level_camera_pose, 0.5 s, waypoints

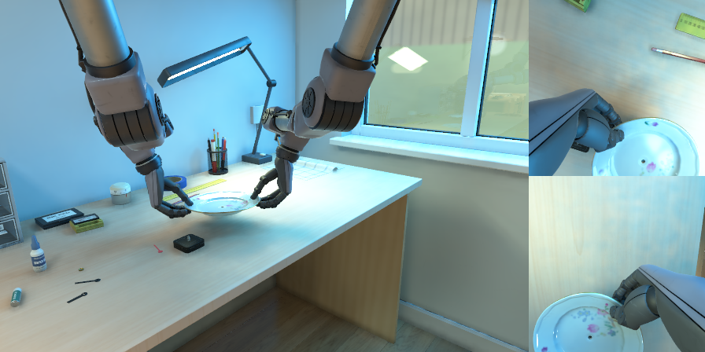R -33 359 997, -86 50 -15, 49 87 8, 0, tips 16 46 122, 22 59 125, 5 60 124, -12 59 121, -30 56 110. L -211 359 957, 83 50 24, 48 -87 13, 0, tips 16 -46 123, 22 -59 125, 5 -60 124, -12 -58 122, -30 -56 110. Base. Camera 430, -1 29 96, 100 2 0
R492590499414550485549587508000t500500500i500500500m500500500r500500500l500500500 L447590489583550524548413513000t500500500i500500500m500500500r500500500l500500500 B500500500

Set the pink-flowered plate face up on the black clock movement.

R491590498414549485549587508000t501511495i499490497m500499500r500499500 L446590488583550524548413514000t501489495i499509497m500502499r500502499 B413579500
